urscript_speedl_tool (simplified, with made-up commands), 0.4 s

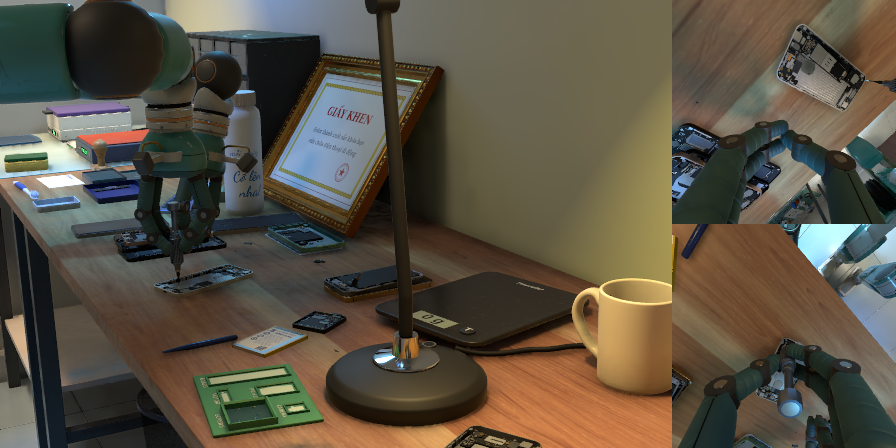R -213 314 1164, 0 100 0, -96 0 28, 4, tips 0 -11 144, 12 11 146, -12 11 146. L -223 342 1311, -20 95 -24, -34 -30 -89, 0, tips 0 5 145, 12 -3 147, -12 -5 146. Base. Camera 391, -1 25 97, 100 2 0

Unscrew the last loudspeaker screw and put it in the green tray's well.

right: speedl(in_tool([0.006, 0.002, -0.001, 0.00, 0.00, 1.90]), a=5)
right: rq_move(255)
right: set_thumb([0.000, 0.000, 0.000])
right: set_index([0.000, 0.000, 0.000])
right: set_middle([0.000, 0.000, 0.000])
left: speedl(in_tool([0.000, 0.000, 0.000, 0.00, 0.00, 0.00]), a=5)
left: rq_move(255)
left: set_thumb([0.000, 0.000, 0.000])
left: set_index([0.000, 0.000, 0.000])
left: set_middle([0.000, 0.000, 0.000])
set_base([0.000, 0.000, 0.000])
